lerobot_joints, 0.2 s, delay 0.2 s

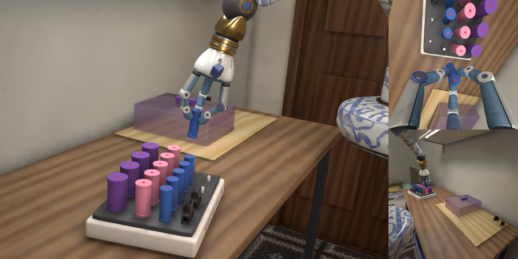R joints -64 46 -15 74 11 43 50, 442 515 174, 22 21 -95, 97 -5 22, 17, tips 0 -17 146, 14 8 146, -14 7 146. Torso joints 544. Base. Camera -3 1322 445, 46 -83 -31, -86 -50 6
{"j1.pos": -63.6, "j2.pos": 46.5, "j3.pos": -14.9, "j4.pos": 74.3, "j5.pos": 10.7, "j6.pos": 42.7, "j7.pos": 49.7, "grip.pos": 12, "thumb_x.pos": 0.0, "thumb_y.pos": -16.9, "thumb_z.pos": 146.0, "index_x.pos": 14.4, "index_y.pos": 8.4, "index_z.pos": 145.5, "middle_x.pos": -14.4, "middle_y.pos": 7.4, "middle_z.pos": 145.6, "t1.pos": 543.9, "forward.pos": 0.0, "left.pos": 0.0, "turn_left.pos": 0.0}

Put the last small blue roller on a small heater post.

{"j1.pos": -66.7, "j2.pos": 50.7, "j3.pos": -15.2, "j4.pos": 68.1, "j5.pos": 10.2, "j6.pos": 44.9, "j7.pos": 53.7, "grip.pos": 2, "thumb_x.pos": 0.0, "thumb_y.pos": -6.8, "thumb_z.pos": 141.1, "index_x.pos": 3.7, "index_y.pos": 1.9, "index_z.pos": 140.3, "middle_x.pos": -3.0, "middle_y.pos": 0.0, "middle_z.pos": 138.9, "t1.pos": 544.0, "forward.pos": 0.0, "left.pos": 0.0, "turn_left.pos": 0.0}
